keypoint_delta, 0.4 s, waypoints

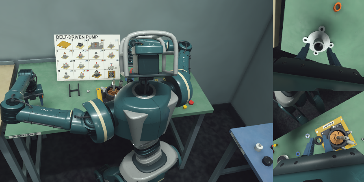R 24 900 1070, -1 88 -47, -100 1 4, 29. L -490 999 925, 0 100 1, 92 0 40, 59. Base. Camera 1082, 5 68 73, 100 -7 0

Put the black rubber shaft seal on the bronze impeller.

R413484513489500500509499499 L500500500500500500500500500 B500500500
